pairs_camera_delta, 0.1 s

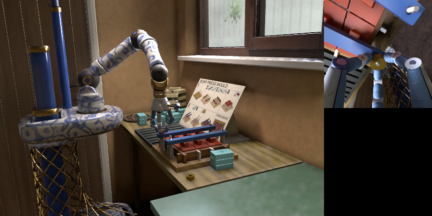R -1 97 1246, 4 98 22, -94 11 -33, 25, tips 0 -20 147, 18 10 147, -18 11 146. Base. Camera 468, -4 -98 -21

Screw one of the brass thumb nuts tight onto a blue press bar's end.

position x=-1 y=+0 z=+1 rotation rx=+1.1 ry=+26.4 rz=+5.8 grip=-15 thumb thumb_x=+0 thumb_y=+9 thumb_z=-3 index index_x=-12 index_y=-7 index_z=-6 middle middle_x=+10 middle_y=-6 middle_z=-5 | base forward=+0 left=+0 turn_left=+0.0
